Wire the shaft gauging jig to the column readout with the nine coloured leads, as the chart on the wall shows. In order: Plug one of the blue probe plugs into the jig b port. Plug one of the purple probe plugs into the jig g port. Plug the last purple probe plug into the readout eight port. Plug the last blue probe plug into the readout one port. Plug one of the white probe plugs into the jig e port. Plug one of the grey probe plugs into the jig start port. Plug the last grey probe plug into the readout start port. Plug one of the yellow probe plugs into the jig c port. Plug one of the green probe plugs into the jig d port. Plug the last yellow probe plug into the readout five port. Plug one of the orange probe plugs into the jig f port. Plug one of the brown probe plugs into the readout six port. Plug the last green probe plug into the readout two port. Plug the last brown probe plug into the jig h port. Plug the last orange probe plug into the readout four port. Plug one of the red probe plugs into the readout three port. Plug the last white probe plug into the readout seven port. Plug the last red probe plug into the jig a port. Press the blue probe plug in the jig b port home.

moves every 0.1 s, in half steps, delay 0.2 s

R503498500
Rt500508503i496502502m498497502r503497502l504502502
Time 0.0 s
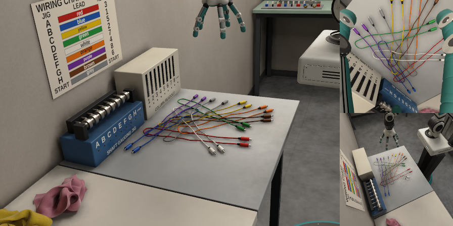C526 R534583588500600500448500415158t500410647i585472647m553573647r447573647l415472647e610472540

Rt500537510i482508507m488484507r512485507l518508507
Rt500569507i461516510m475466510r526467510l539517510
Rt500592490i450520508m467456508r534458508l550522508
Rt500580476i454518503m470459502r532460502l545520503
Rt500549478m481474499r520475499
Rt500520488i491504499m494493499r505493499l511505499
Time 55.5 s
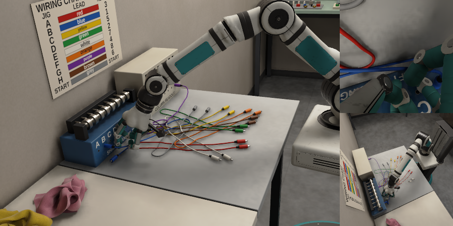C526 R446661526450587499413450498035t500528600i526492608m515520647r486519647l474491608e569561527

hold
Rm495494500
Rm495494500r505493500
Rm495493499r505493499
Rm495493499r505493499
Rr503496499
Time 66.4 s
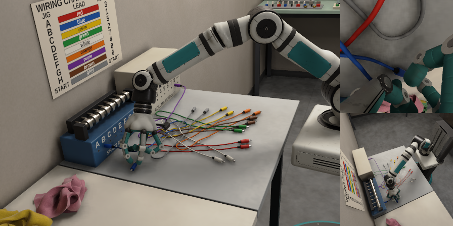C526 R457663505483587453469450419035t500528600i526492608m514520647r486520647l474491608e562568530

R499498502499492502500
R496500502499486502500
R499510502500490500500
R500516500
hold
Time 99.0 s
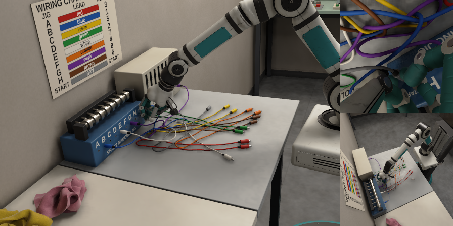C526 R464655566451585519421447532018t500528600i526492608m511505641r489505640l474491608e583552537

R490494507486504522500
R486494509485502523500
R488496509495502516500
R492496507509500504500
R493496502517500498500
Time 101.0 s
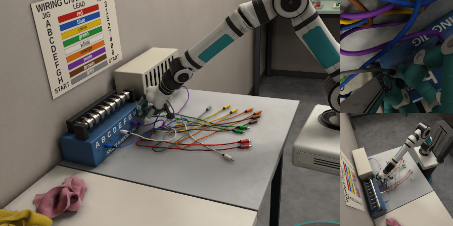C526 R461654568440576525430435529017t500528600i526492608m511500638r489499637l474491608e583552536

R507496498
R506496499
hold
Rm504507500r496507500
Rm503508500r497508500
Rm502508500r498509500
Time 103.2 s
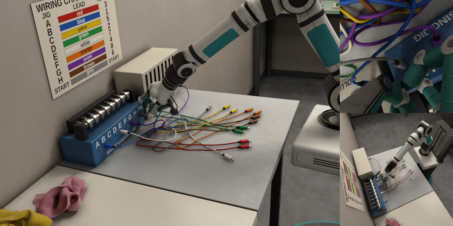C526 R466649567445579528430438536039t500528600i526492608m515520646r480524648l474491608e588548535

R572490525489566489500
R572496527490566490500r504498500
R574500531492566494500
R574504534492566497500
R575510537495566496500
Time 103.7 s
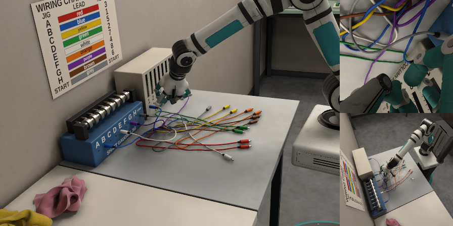C526 R487645573478588543462452579036t500528600i526492608m515520647r485520647l474491608e593546533

R574514539498568499500
R572518537501566498500
R571522539503566500500
R566528538504562498500
R559536535505556496500
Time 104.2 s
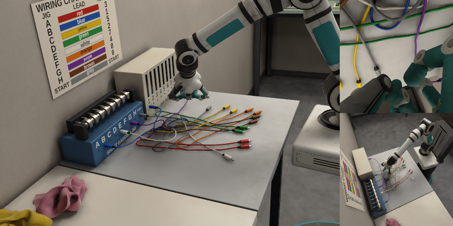C526 R508649583507589545515455588035t500528600i526492608m515520647r486520646l474491608e592547536

R546542525505542496500
R529542515505520496500
R515532507
R506516502
hold
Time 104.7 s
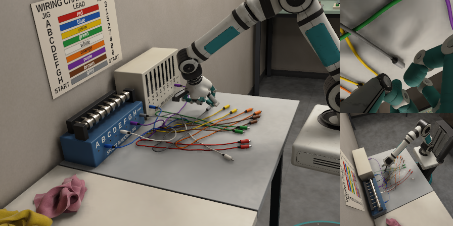C526 R520659590526587543544450574035t500528600i526492608m515520647r486520646l474491608e587550540

hold
R501508498
R500518500
R500520500
R502516501
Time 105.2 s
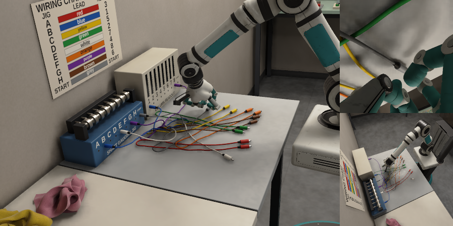C526 R520662590525587543544450575035t500528600i526492608m515520647r486520646l474491608e585551540

R503510500
hold
hold
hold
Rm495494500r505494500
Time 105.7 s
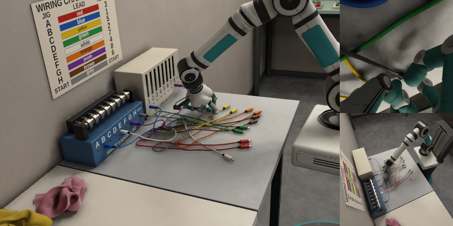C526 R520665590525587543544450575035t500528600i526492608m515520647r486520646l474491608e584551540

Rm490487492r510487492
Rm490486492r510486491
Rm490487491r510487491
Rm487490490r513490490
Rm484492490r516493490
Rm483495490r517495490
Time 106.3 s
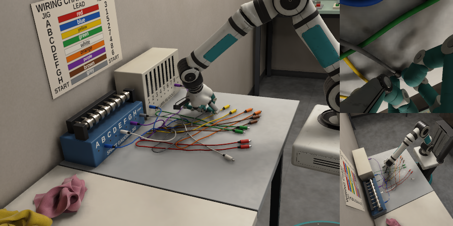C526 R520665590525587543544450575021t500528600i526492608m511509642r489508642l474491608e584551540

Rm483497492r517498492
hold
hold
R504482505503500500500
R502462514504496498500
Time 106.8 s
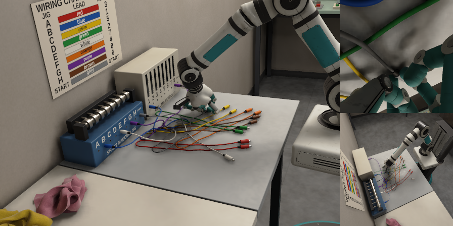C526 R520665590525587543544450575019t500528600i526492608m511506641r489505641l474491608e584551540

R503452532507490498500
R504454554509484494500
R505460569511482496500
R505470576511484496500
R505478579510486497500
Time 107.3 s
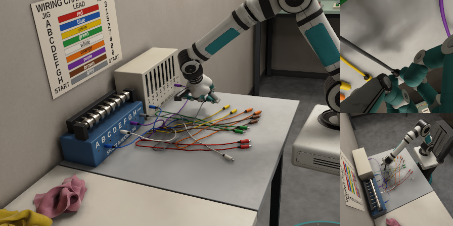C526 R520655601523583551534444575019t500528600i526492608m511506641r489505641l474491608e588549541

R503484578510486497500
R505486579507488498500
R506488580507492498500
R508492582506496499500
R509494580504498501500
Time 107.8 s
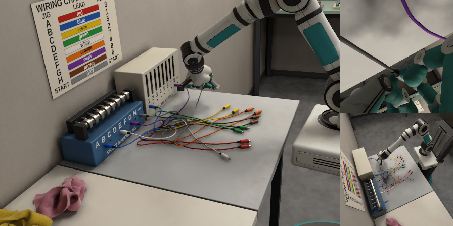C526 R521650622520578559524438574019t500528600i526492608m511506641r489505640l474491608e589550547

R512496580503500500500
R515498579504500498500
R517502573
R517502563504500501500
R515502547
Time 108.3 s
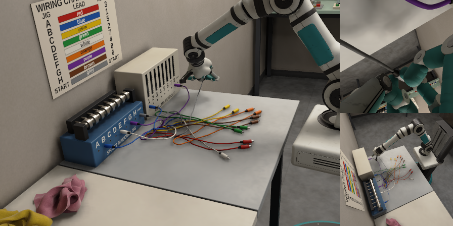C526 R524650644520576561523435573019t500528600i526492608m511506641r489505640l474491608e587554556

R511500531502498501500
R513496510492492504500
R518492493484484505500
R525490481476472505500
R527492475472460504500
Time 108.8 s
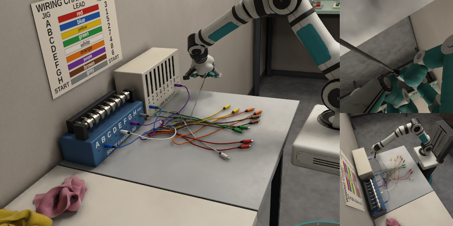C526 R527650650515580559520439577019t500528600i526492608m511506641r489505640l474491608e590553558

R524492475473454502500
R517494478476450502500
R509496479478448499500
R503496480482448497500
R495498481488446496500
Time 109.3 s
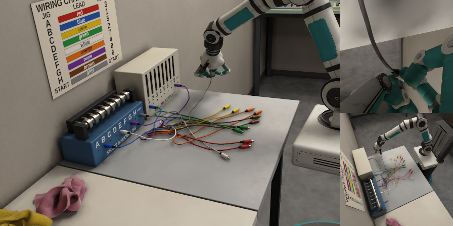C526 R531649643492591540484459590018t500528600i526492608m511506641r489505641l474491608e602547554

R488498486492446497500
R480498490497444498500
R472500494502444501500
R464502498504446505500
R458504503507448508500
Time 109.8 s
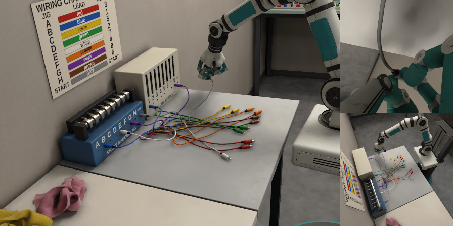C526 R527649639479594528444465575019t500528600i526492608m511506641r489505641l474491608e603546554

R451508508507450510500
R446510512509454514500
R446512514509462514500
R448512516506472515500
R459514514506486512500
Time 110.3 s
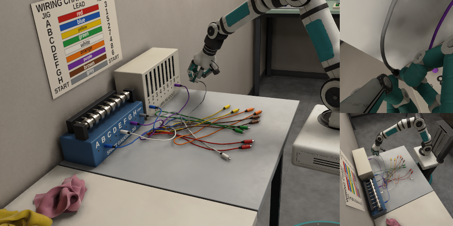C526 R513651641460589521421455541018t500528600i526492608m511506641r489505640l474491608e600549560

R474512511504496508500
R488506503501498506500
hold
hold
hold
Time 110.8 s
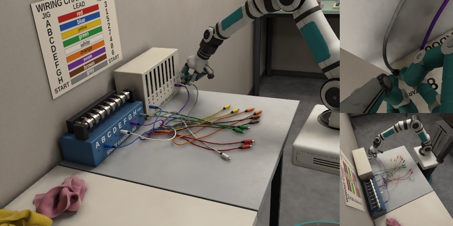C526 R505655644451585519421448531019t500528600i526492608m511506641r489505640l474491608e595554565

R499498502502496504500
R495500504504492508500
R495500504502494507500
R495498504
R495498504
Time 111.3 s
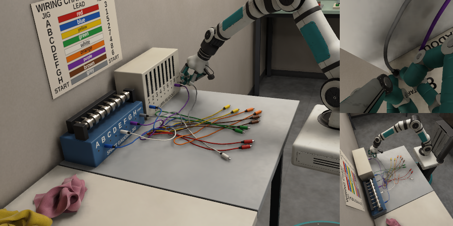C526 R504655644448583518422444528019t500528600i526492608m511506641r489505640l474491608e596554565

R495498504502502501500
R493496502502512504500
R492494501504522508500
R492494501504518508500
R493496502
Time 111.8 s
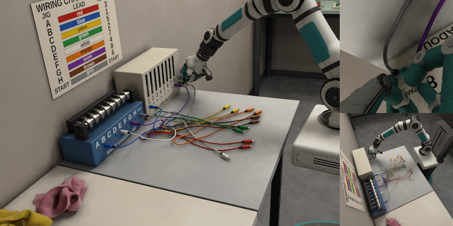C526 R502655645447581524426442533018t500528600i526492608m511504640r489503640l474491608e595554565

R496496505
hold
hold
hold
R496498505494500508500
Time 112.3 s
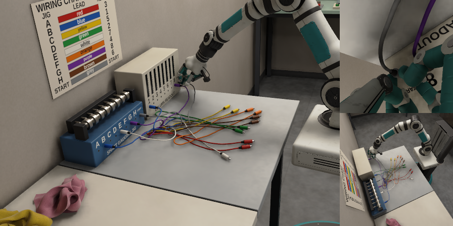C526 R501654646446580526428440535017t500528600i526492608m512502639r489501639l474491608e595554564

R494498505486500515500
R491496508484502518500
R490494507487502517500
R490494507506500509500
R489496504525500497500
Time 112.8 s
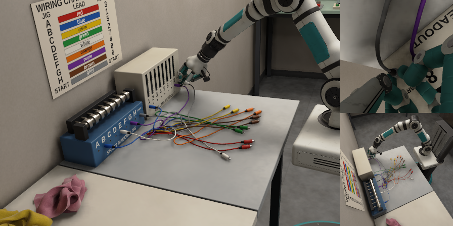C526 R500655646438576518435437542017t500528600i526492608m511499638r489499637l474491608e595555568

R487496500534500491500
R487496500536500490500
R489496501532500491500
R489496504525500494500
R491496506504502501500
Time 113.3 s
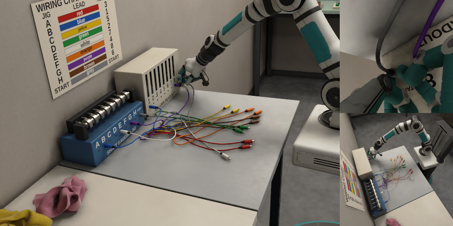C526 R499655647443573537430433524017t500528600i526492608m511497636r489498636l474491608e594553563

R491494506486500509500
R491496508479500511500
R491496508481500511500
R491496506490500507500
R494496505
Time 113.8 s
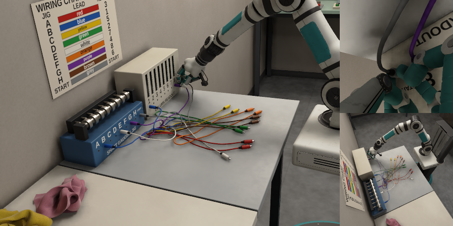C526 R498654647440573532433432530018t500528600i526492608m511497636r489498636l474491608e594554564

R507498498m483507498
R519498492
R515498494m483504496r517502494
R508496496m482499492r517497491
hold
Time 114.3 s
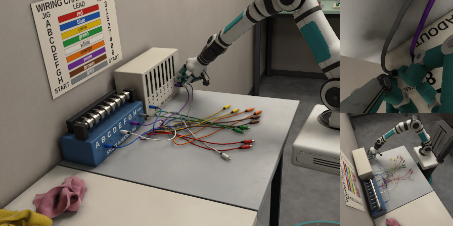C526 R500655646439573530434432532018t500528600i526492608m511503640r489504640l474491608e596553564

hold
Rm499504499r500504499
Rm503508500r497507500
Rm502508500r498508500
Rm502508500r498508500
Rm504510502r495510502
